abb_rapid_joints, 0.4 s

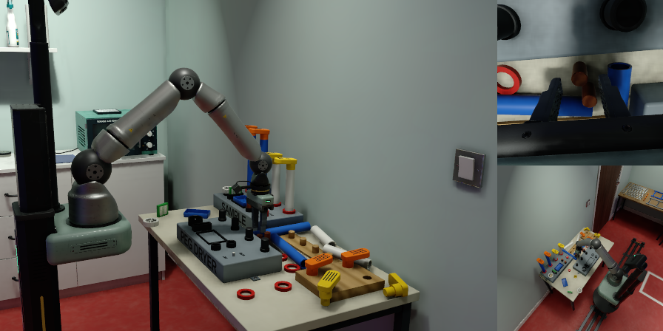R joints 2 44 -10 99 11 38 -18, 571 -86 72, 0 0 -100, 0 100 0, 42. Torso joints 517. Base. Camera -244 -1531 662, 46 86 -22, 88 -47 2
MoveAbsJ [1.6,43.9,-10.3,98.9,11.5,38.4,-18.0], vmax, fine, tool0;
g_MoveTo 42.3;
Set_torso [517.3];
Set_base [0.0,0.0,0.0];

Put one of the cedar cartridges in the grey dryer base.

MoveAbsJ [2.4,48.1,-9.2,97.9,12.1,35.0,-18.5], vmax, fine, tool0;
